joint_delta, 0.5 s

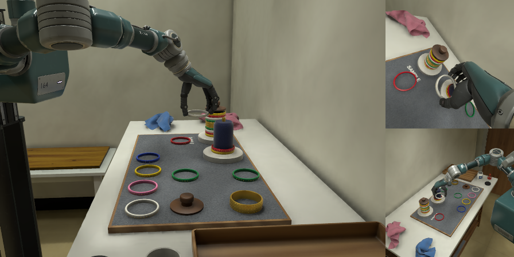R joints 104 24 -104 99 74 -51 45, 561 87 146, 2 -1 -100, 77 64 1, 66, tips 15 6 124, 21 87 125, 4 87 125, -12 81 122, -28 83 109. Torso joints 642. Camera 760 -872 361, -21 94 -27, 98 22 0

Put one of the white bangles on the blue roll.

R493489511347559490409485t500509500i500494500m500495499r500500500l500501500
